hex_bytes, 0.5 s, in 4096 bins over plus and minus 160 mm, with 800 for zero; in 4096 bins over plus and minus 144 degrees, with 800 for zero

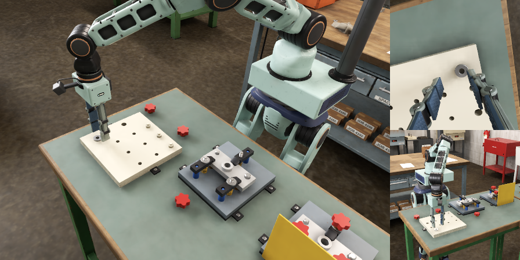R -246 616 708, 1 100 0, -68 0 74, 46. Base. Camera 1543, 4 65 76, 100 -7 0

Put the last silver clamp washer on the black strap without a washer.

83F8A281F800800800AB7800800800
